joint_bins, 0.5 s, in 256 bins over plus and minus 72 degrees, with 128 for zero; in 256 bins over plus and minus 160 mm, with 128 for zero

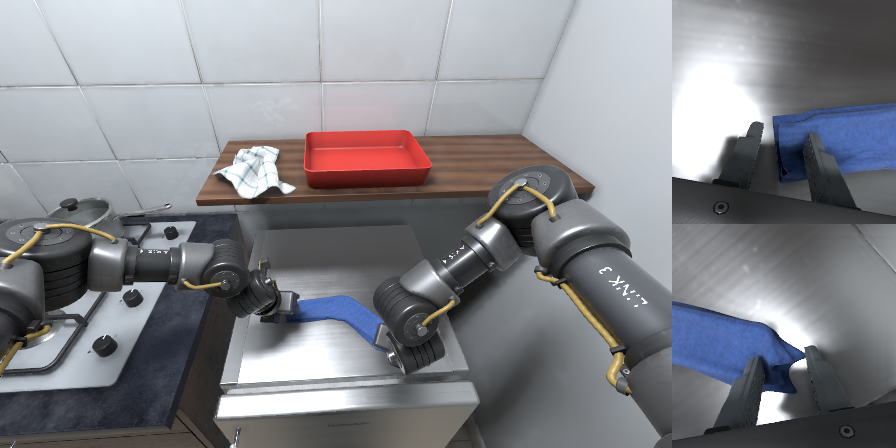R joints 90 11 -130 119 -67 -45 43, 474 -166 869, 49 -7 -87, -37 -92 -14, 38. L joints 82 20 -113 95 -43 -30 -34, 587 89 869, 44 -22 -87, -22 -97 13, 38. Torso joints 797. Base. Head -4 39. Camera 134 -6 1505, 78 -5 -63, -7 -100 0

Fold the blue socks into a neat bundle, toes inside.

128 124 129 125 126 130 130 0 129 124 127 128 126 127 132 0 127 128 128 128 128 128
